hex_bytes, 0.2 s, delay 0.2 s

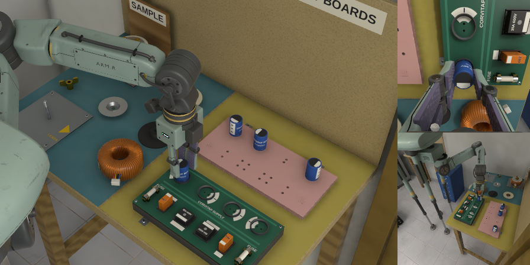R -37 935 824, 0 100 0, -64 0 -77, 28. Base. Camera 1008, 0 71 70, 100 0 0

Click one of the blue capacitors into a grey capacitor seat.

802800820800800800FFF800800800
